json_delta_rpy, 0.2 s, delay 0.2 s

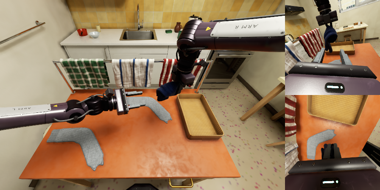R 552 -181 1108, 0 -1 -100, -95 -31 1, 8. L 494 7 1109, 30 -94 -14, -91 -24 -34, 50. Base. Head 0 46. Camera 137 1 1505, 69 0 -72, 0 -100 0

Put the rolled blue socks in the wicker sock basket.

{"right": {"position": {"x": -0.2, "y": -0.4, "z": 0.0}}, "left": {"position": {"x": -0.2, "y": -0.4, "z": 0.1}}, "base": {"forward": 2.4, "left": -4.3, "turn_left": 0.0}}
